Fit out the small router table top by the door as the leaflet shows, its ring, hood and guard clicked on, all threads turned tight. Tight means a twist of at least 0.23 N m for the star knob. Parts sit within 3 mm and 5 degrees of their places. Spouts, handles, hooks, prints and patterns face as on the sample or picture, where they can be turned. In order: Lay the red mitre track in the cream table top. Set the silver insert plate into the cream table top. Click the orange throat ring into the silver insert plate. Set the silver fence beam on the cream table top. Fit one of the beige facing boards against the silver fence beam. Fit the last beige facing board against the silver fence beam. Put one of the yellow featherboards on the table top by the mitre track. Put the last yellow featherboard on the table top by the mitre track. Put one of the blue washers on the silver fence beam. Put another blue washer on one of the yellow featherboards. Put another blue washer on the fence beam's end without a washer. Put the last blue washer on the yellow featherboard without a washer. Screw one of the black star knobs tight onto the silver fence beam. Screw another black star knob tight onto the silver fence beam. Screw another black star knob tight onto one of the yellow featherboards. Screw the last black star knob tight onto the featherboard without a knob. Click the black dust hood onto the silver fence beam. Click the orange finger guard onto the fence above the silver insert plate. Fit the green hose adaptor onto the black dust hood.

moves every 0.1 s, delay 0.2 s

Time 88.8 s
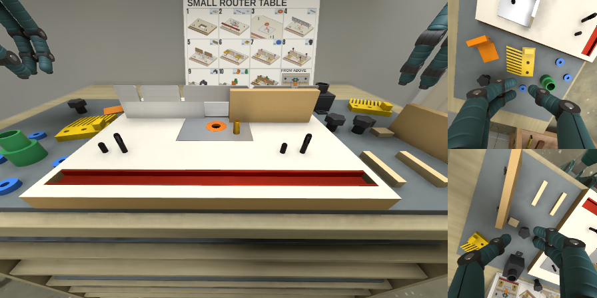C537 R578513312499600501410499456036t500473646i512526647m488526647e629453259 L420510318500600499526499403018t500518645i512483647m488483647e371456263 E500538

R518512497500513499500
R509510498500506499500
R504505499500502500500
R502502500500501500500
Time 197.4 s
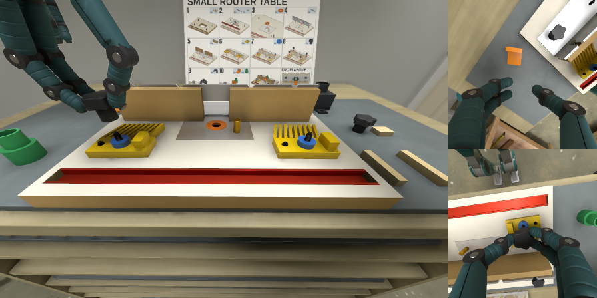C537 R462516295500600500400500508021t500481645i512519646m488519647e537462299 L423500335499600499561499421031t500524645i512476647m488476647e382446275 E500538

R499500500
R500500500
hold
hold
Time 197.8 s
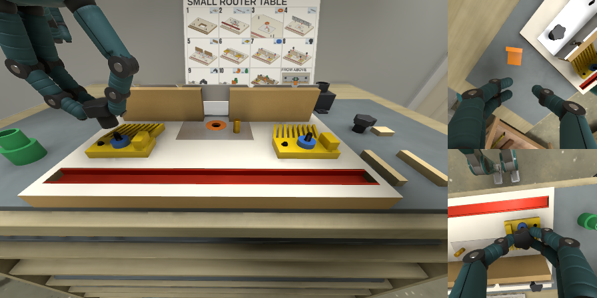C537 R462517295500600500400500506021t500481645i512519646m488519647e536463298 L423500335499600499561499421031t500524645i512476647m488476647e382446275 E500538

hold
R501503501499500501500
R501507501
R501508501499500501500
R500507500
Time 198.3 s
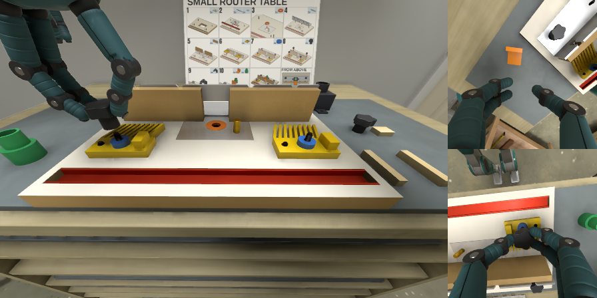C537 R462518295499600499400499506021t500481645i512519646m488519647e537464299 L423500335499600499561499421031t500524645i512476647m488476647e382446275 E500538

R500507500e500508499
R500507500
hold
R500501500
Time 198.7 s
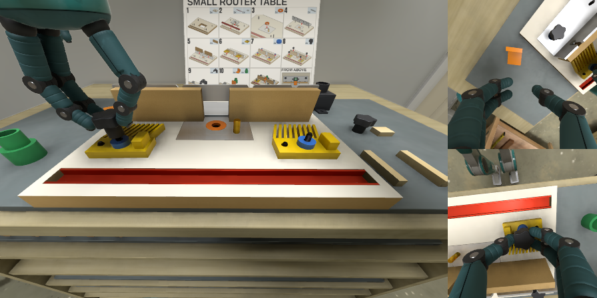C537 R462521295498600499400498506021t500481645i512519646m488519647e537467298 L423500335499600499561499421031t500524645i512476647m488476647e382446274 E500538

hold
hold
R500500500500513500500
R500500500500527500500
R500500500500542500500
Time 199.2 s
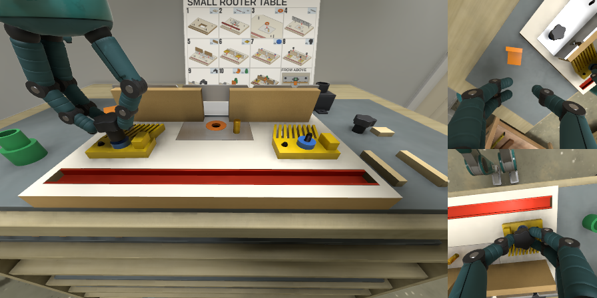C537 R462522295498600499400498508021t500481645i512519646m488519647e537468298 L423500335499600499561499421031t500524645i512476647m488476647e382446274 E500538

R500500500500553500500
R500500500500559500500
R500500500500560500500
R500500500500560500500e498508498
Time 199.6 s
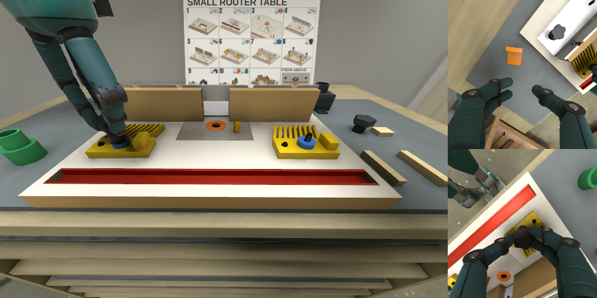C537 R462522295498600500427498569021t500481645i512519646m488519647e537468298 L423500335499600499561499421031t500524645i512476647m488476647e382446275 E500538

R500500500500560500500
R500500500500560500500
R500500500500560500500
R500500500500560500500
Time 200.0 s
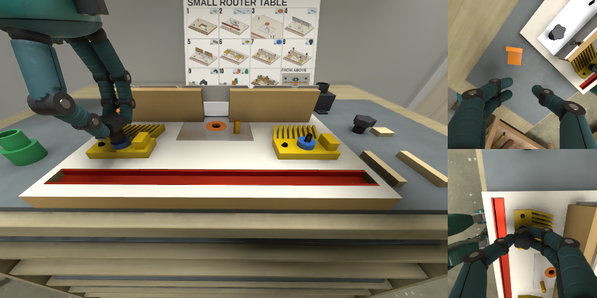C537 R462522294499600501508499600021t500480645i512519646m488519647e537471298 L423500335499600499561499421031t500524645i512476647m488476647e382446274 E500538

R500500500500560500500e498497500
R500500500500559500500
R500500500500559500500
R500500500500560500500
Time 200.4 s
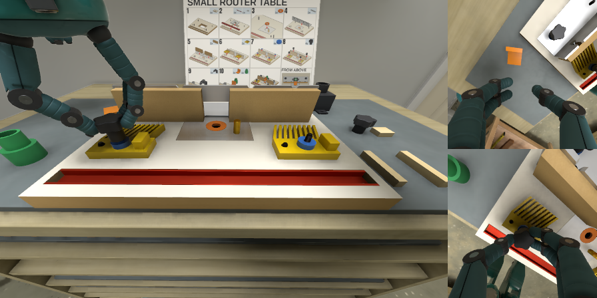C537 R461522295500600502583499556021t500480645i512519646m488519647e535472297 L423501335499600498561499421031t500524645i512476647m488476647e382446274 E500538

R501500500500560500500e500494501
R501500500500560500500
R501500500500560500500
R501500500500560500500 L500500500
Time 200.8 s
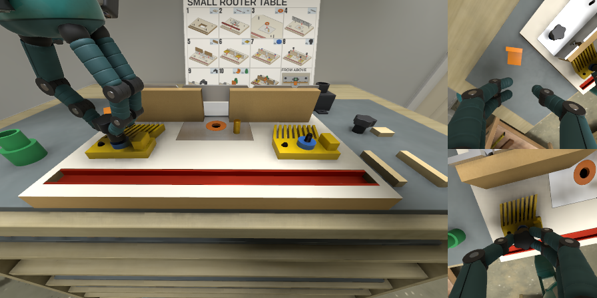C537 R461522295501600501596499471021t500480645i512518646m488519647e534472297 L423500335499600498561499421031t500524645i512476647m488476647e382446274 E500538

R501500500500560500500e501502500
R501500500500559500500e502494502
R501500500500559500500
R501500500500560500500
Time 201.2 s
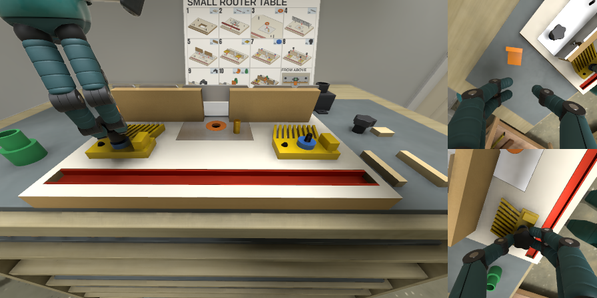C537 R462522295501600499537498407021t500480645i512519646m488519647e535473297 L423500335499600498561499421031t500524645i512476647m488476647e382446274 E500538

R501500500500560500500
R501500499500560500500
R501500499500558500500
R501500500500548500500
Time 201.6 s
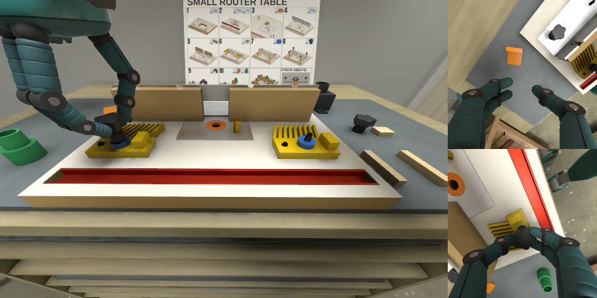C537 R462522295500600498451498413021t500480645i512519646m488519647e536473297 L423500335499600499561499421031t500524645i512476647m488476647e382446275 E500538

R500500500500537500500t500519492i500484494m500483494
R500500500500523500500t500507498i500494499m500494499
R500500500500511500500t500499500i500501500m500501500
Rt500498500i500502500m500502500
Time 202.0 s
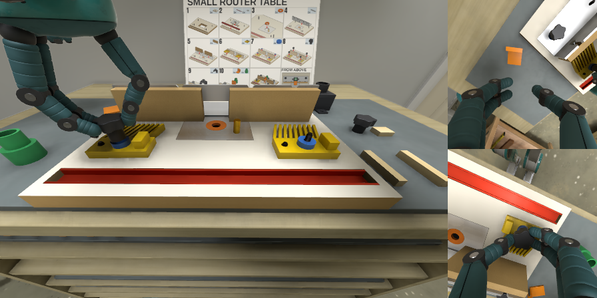C537 R462522295499600498408498460022t500480645i512519646m488519647e536475297 L423500335499600499561499421031t500524645i512476647m488476647e382446275 E500538

Rt500497500i500503500m500503500
Rt500496500i500504500m500504500
Rt500495500i500505500m500505500
Rt500497500
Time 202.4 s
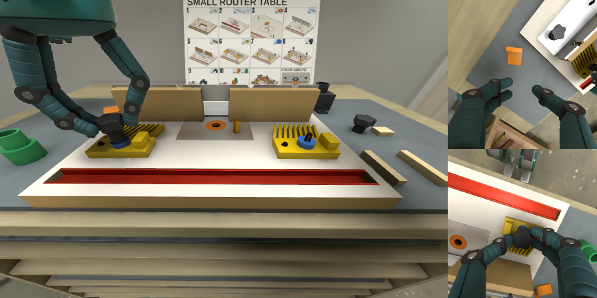C537 R462522295499600498406498466028t500477645i512521647m488522647e536475297 L423500335499600499561499421031t500524645i512476647m488476647e382446275 E500538

Rm500502500
R500496500i500501500m500500499
R500491500
R502483500500499500500i500499500m500499500 L501498499500498500500t500502500i500498500m500499500
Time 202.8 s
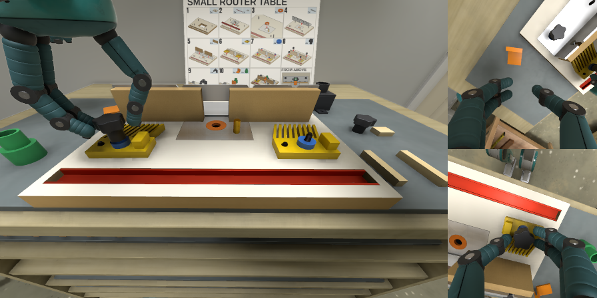C537 R462522295499600498406498465035t500474645i512526647m488526647e536475297 L423500335499600499561499421031t500524645i512476647m488476647e382446275 E500538

R504476501500496500500e503479504 L502495498500494499500
R511473502500489500500e512466507 L505494495500485499500
R522475504500480500500e522466508 L509495490500473500500m500499500
R535480508500469499500e534474508 L513498486500462500500
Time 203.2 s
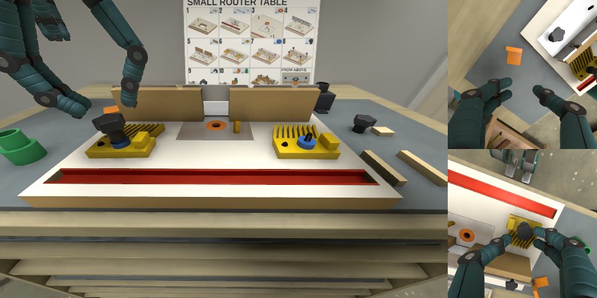C537 R463514295499600498408498461035t500474645i512525647m488525647e537471298 L424499335500600499567499425034t500526645i512475647m488475647e382445274 E500538

R545484510500459499500e544477506 L516500483500453500500
R552487512500452500500e550485504 L517502481500448499500
R555490512500449500500 L518503481500447499500
R556495512500448499500 L518505481499447499500
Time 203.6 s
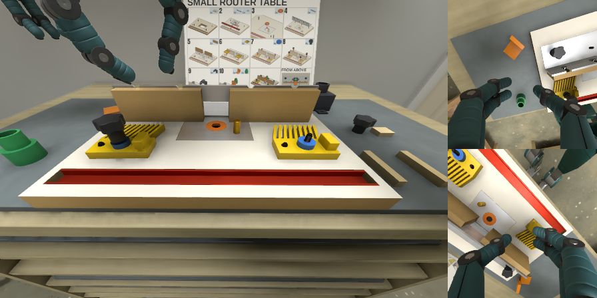C537 R480506299500600499439499421034t500474645i512525647m488525647e551458301 L430498328500600499597499476035t500526645i512475647m488475647e381444273 E500538

R556496513500448499500e553492492 L518504482500446499500
R556499512500447499500e555490487 L518506481500446500500
R556501512500447500500e552496484 L518507480500446500500
R555503512499448500500 L518507481499447499500
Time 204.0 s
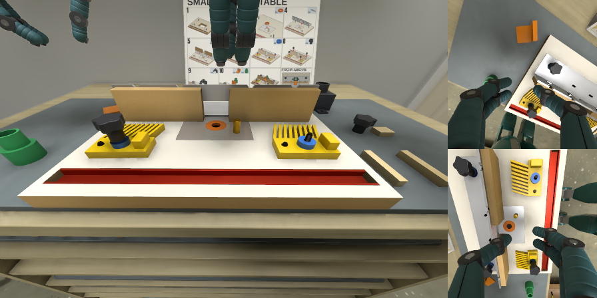C537 R504503304501600500512500401034t500474645i512525647m488525647e574455300 L437500320501600500585499553035t500526645i512475647m488475647e380442271 E500538

R554505512500449499500 L517508482499448499500
R552506512500450500500 L517507483500449500500e506496505
R551509512500451500500 L516509482500450500500e506496505
R551511511500452500500 L516508482499451499500e506497505
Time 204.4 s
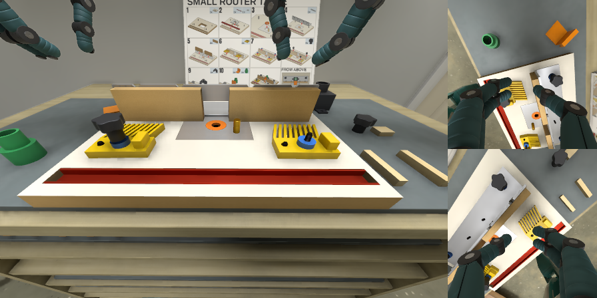C537 R528504309500600500578500437034t500474645i512525647m488525647e597455291 L445503312501600501523499597035t500526645i512475647m488475647e381442272 E500538

R551514511500452499500 L516509482499451499500
R550516512500453500500 L517509483500451500500
R549522511499454500500 L517512483499449500500
R545526510500457500500 L517512483499449499500
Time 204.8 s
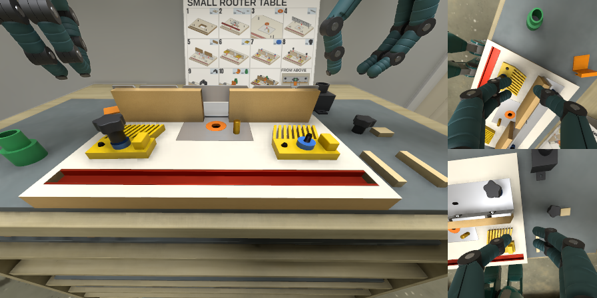C537 R550510314500600500600500503034t500474645i512525647m488525647e613457279 L452507304500600501452499588035t500526645i512475647m488475647e383441275 E500538

R534529508500467500500 L515512484499454499500e510500509
R523528505500477499500 L512511486499462500500
R513523503500487499500 L508510491500474500500
R504515501 L505508495500485500500
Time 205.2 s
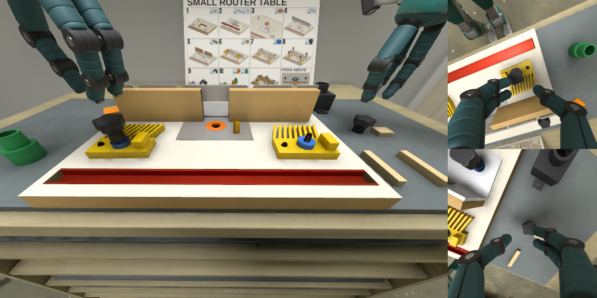C537 R568522318500600499583501555034t500474645i512525647m488525647e623460269 L459512297499600500407499536035t500526645i512475647m488475647e387442279 E500538

R500508500500499500500 L502505498500493500500
hold
hold
R500500500
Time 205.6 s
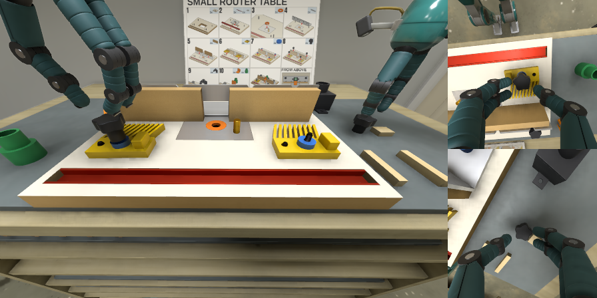C537 R570527318500600499579500562034t500474645i512525647m488525647e624463268 L461515295499600500401499516035t500526645i512475647m488475647e390442281 E500538

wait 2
R500504500501500500500 L499504500499498499500
R500508500 L499509499499496499500
R501511500 L499512500
R500512501 L500512500500499500500
R500511500 L501511500500499500500
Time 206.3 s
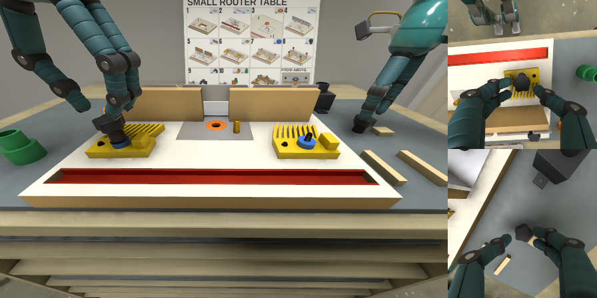C537 R570529318500600500579500562034t500474645i512525647m488525647e624463268 L461517294500600499401500513035t500526645i512475647m488475647e389444281 E500538

R500509500 L500509500
L500506500
hold
hold
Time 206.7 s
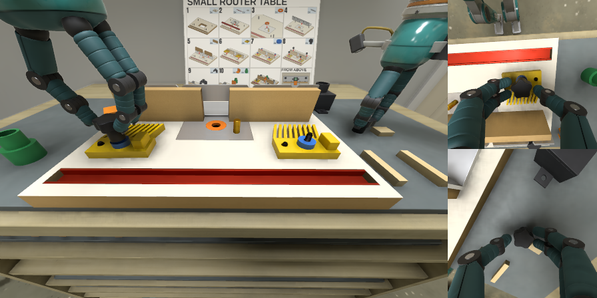C537 R570534318500600500579500562034t500474645i512525647m488525647e624466268 L461522294500600499401500512035t500526645i512475647m488475647e389446282 E500538

Rt500504500i500496500m500495500 Lt500496500i500505500m500504500
Rt500505500i500495500m500494500 Lt500495500i500506500m500505500
Rt500505500i500495500 Lm500505500
Rt500505500i500495500m500494500 Lt500495500i500506500m500505500
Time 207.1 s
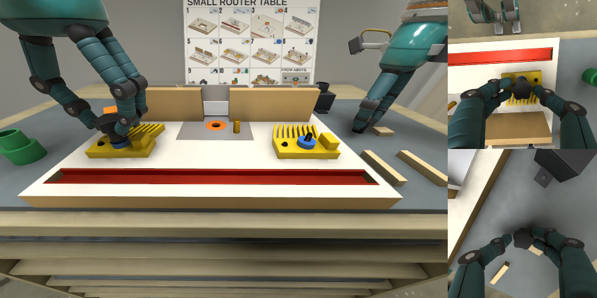C537 R570534318500600500579500562031t500475645i512523647m488523647e624466268 L461522294500600499401500512032t500525645i512476647m488476647e389447282 E500538

Rt500500499i500495500m500499500 Lt500501500i500501499m500505500
Rt500501500i500499500m500498500 Lm500502500
Rt500511496i500493497m500491496 Lt500490497i500509497m500507498
Rt500521492i500487495m500484494 Lt500479492i500517495m500514495
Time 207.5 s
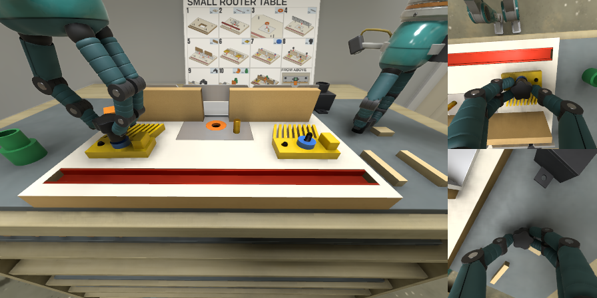C537 R570534318500600500579500562026t500477646i512519647m488520647e624466268 L461522294500600499401500512027t500523646i512479647m488480647e389447282 E500538

Lt500478492i500518494m500516494
Lt500482492i500516494m500514494
Ri500487495 Lt500482492i500516494m500515494
Lt500482493
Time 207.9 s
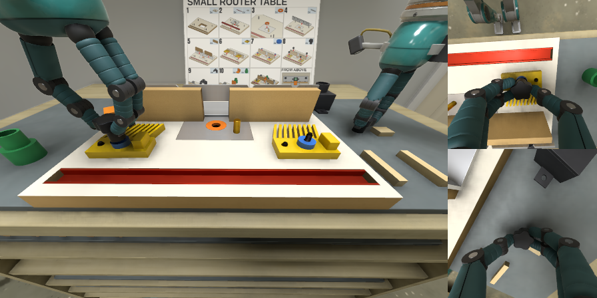C537 R570534318500600500579500562022t500479645i512518646m488519647e624466268 L461522294500600499401500512023t500520645i512480647m488481646e389447282 E500538

hold
R500499500 L500499500500502500500
R500495500 L500499500500512500500
R500489499 L500499500500526500500
R497480498500496500500 L500499500500541500500e501497500
R493473496500489500500 L500500500500553500500
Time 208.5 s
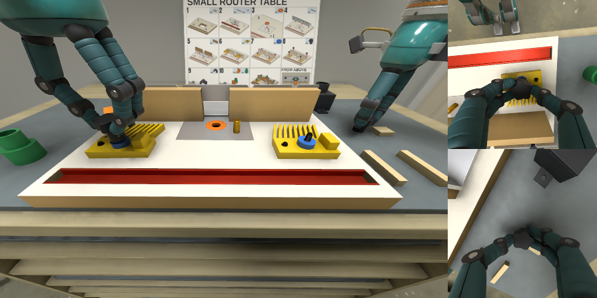C537 R570533318500600500579500562022t500479645i512518646m488519647e624465268 L461522294500600499402500519022t500521645i512480647m488481646e389447282 E500538

R485469491500475500500 L500500500500559500500
R477471485500463500500 L500499500500560500500m500514495e499500500
R471475482500454500500 L500499500500560500500
R468480481499449500500t500520492i500486495m500484494 L500500500500560500500t500480492i500517494m500515495
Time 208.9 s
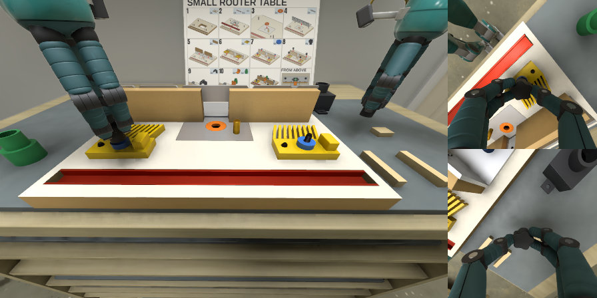C537 R567523316500600500566500576022t500479645i512518646m488519647e623461268 L461523294500600499440501580022t500521645i512481647m488482646e390447282 E500538

R467484481499447500500t500521492i500485495m500483494 L500500500500560500500t500478491i500519493m500517494e500499500
R466489480500447500500t500523490i500483494m500481493 L500499500500560500500t500482493i500516494m500514495
R467493480500447500500t500525488i500481492m500479491 L500499500500560500500t500479491i500518493m500516494
R467496480499448500500 L500500500500559499500t500480492i500517494m500515494
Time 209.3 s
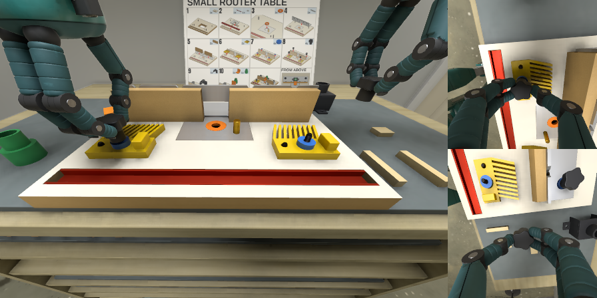C537 R553513308500600500498500600022t500480645i512518646m488519647e619459274 L461523294500600499524501597022t500520645i512481647m488482646e390447283 E500538

R468499481500448500500 L499500500500559499500e500499499
R469503482500450500500 L499499500500560500500t500482493i500516494m500514495
R473508485499457500500 L500499500500560500500t500480492i500517494m500515495
R478512488499466500500e483507512 L500500500500560500500t500478490i500519493m500517494e499500500
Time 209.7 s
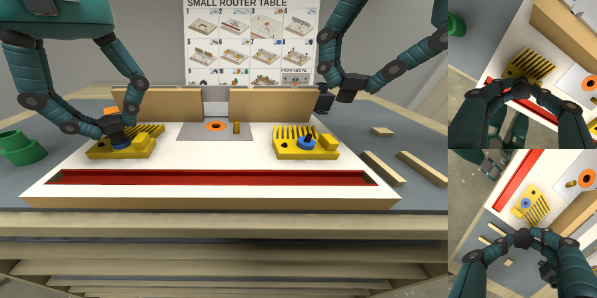C537 R539511300500600500427500568021t500480645i512518646m488519646e611462282 L461523294500600499591501542022t500521645i512481647m488482646e390448282 E500538

R487513492500479500500 L499500500500560499500t500479491i500518493m500516494
R494511496500490500500 L499500500500560499500t500480492i500517494m500514495
R498507499500496500500 L500500500500560500500t500477490i500519493m500516494e500499500
L500499500500560500500t500479491i500518493m500515494
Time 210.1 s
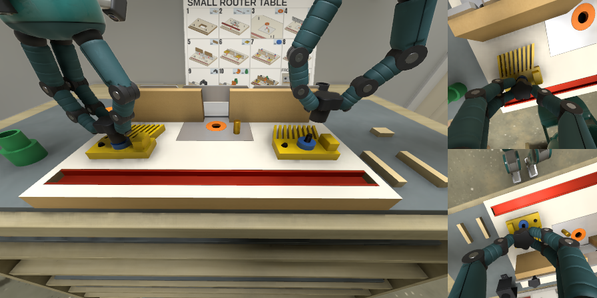C537 R530515294500600500403500524021t500480645i512518646m488519646e603465287 L461523294500600499589500455022t500521645i512481646m488482646e390448282 E500538

L499499500500560500500t500481492i500516494m500513495
L499500500500560499500e499500499
L499500500500560500500
R500500500 L500499500500560500500
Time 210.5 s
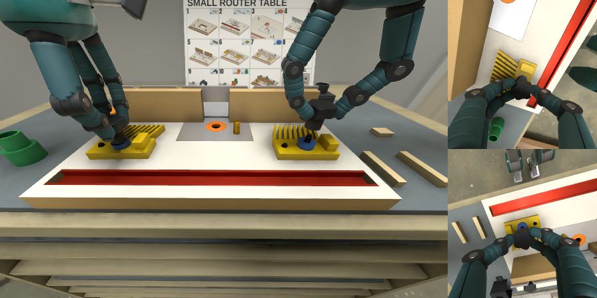C537 R529517294500600500402500520021t500480645i512518646m488519646e603466287 L461523294500600499521499402022t500521645i512481646m488482646e389449282 E500538

R500500500 L500500500500560500500e500500500
L499500501500558500500
L500499500500548500500
L500500500500536500500t500486495i500512496m500510497
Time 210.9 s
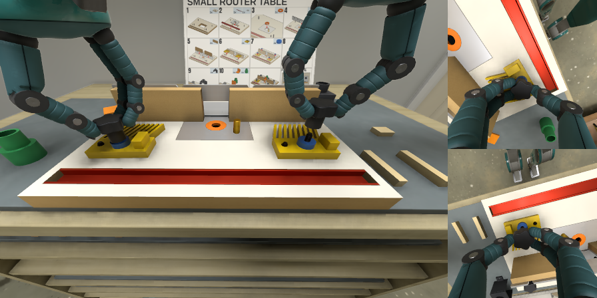C537 R529517294500600500402500520021t500480645i512518646m488519646e603466288 L461523294500600499437499422022t500521645i512481646m488482646e389448282 E500538

L500500500500523500500t500495499i500504499m500504499
L500499500500511500500t500501500i500499500m500499500
Lt500502500i500498500m500498500
Lt500503500i500497500m500497500
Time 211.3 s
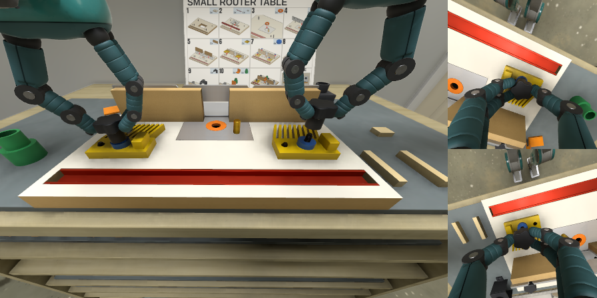C537 R529517294500600500402500520021t500480645i512518646m488519646e603466287 L461523294500600499405500468023t500521645i512480647m488481647e389449282 E500538

Lt500504500i500496500m500496500
Lm500496500
Lt500502500m500496500
hold
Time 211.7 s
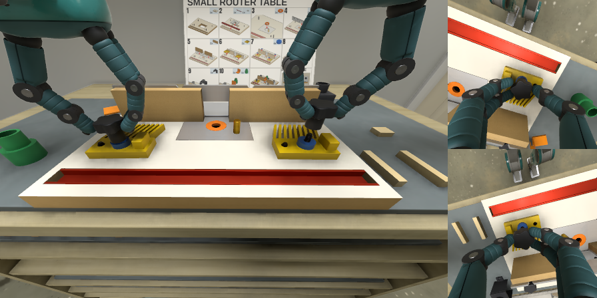C537 R529517294500600500402500520021t500480645i512518646m488519646e603466287 L461523294500600499404500470031t500525646i512476647m488478647e389449282 E500538

hold
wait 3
R501503500500500502500
R502507500500500503500
R501508499501500503500
